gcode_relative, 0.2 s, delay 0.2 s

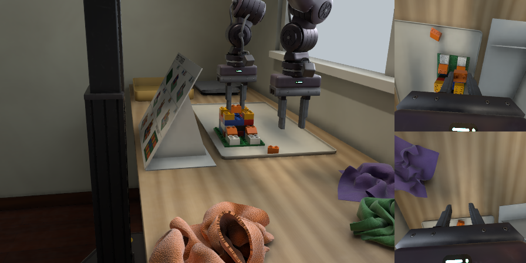R 355 -349 136, 0 0 -100, -100 3 0, 40. L 277 -106 129, 0 0 -100, -100 -1 0, 30. Base. Camera -34 -1217 394, 16 94 -29, 99 -17 1

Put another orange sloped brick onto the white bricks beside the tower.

T1 G91 G1 X0.0 Y0.3 Z0.1
T2 G91 G1 X0.3 Y0.2 Z-19.5 A-0.2 B-0.4 C-0.2 S0.0
